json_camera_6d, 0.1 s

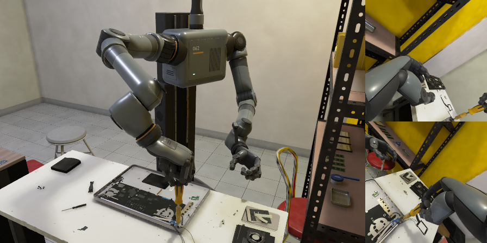R -9 154 711, 5 92 38, 99 2 -17, 6, tips 17 31 122, 25 62 124, 6 45 63, -14 43 56. L 193 162 926, -56 35 -75, -83 -29 47, 40, tips 16 -18 123, 26 -75 124, 6 -75 124, -13 -40 67. Camera 582, 1 -92 -38
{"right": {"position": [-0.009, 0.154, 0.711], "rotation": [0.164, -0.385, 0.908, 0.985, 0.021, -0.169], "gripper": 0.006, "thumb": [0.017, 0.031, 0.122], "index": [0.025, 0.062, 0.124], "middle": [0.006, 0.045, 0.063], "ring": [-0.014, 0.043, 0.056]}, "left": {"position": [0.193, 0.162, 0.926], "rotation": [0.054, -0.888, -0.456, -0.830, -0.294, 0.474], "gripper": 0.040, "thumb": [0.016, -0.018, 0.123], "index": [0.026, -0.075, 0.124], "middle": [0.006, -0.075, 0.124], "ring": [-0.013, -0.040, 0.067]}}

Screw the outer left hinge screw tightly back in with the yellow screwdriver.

{"right": {"position": [-0.010, 0.155, 0.711], "rotation": [0.163, -0.386, 0.908, 0.986, 0.022, -0.168], "gripper": 0.000, "thumb": [0.021, 0.045, 0.118], "index": [0.024, 0.047, 0.118], "middle": [0.006, 0.045, 0.063], "ring": [-0.014, 0.043, 0.056]}, "left": {"position": [0.193, 0.162, 0.925], "rotation": [0.054, -0.888, -0.456, -0.830, -0.294, 0.474], "gripper": 0.040, "thumb": [0.016, -0.018, 0.123], "index": [0.026, -0.075, 0.124], "middle": [0.006, -0.074, 0.124], "ring": [-0.013, -0.041, 0.066]}}
